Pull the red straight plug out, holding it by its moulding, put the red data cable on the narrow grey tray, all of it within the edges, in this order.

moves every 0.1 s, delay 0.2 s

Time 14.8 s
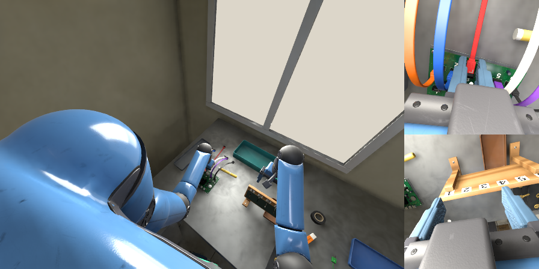C547 R572675335500600500576500435094e557640260 L504726388505599514583504444014e474652306

L500500500500500500496
L500500500500500500496
L500499500500500500505
hold
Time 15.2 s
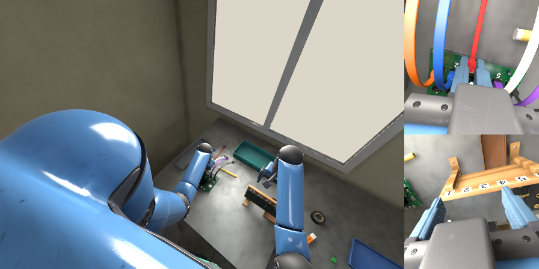C547 R572675335500600500576500435094e557640260 L504726388505599514583504444013e474652306

hold
L500496500500501499500
L500492500500501498500
L501485499501501497500
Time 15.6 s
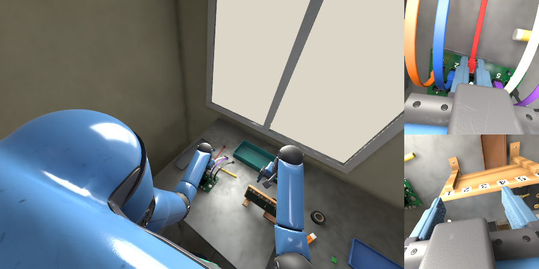C547 R572675335500600500576500435094e557640260 L504725388505599514583503444013e474652306

L501479499502501496500
L500471500505501495500
L500465500508501493500
L501462499510502492500
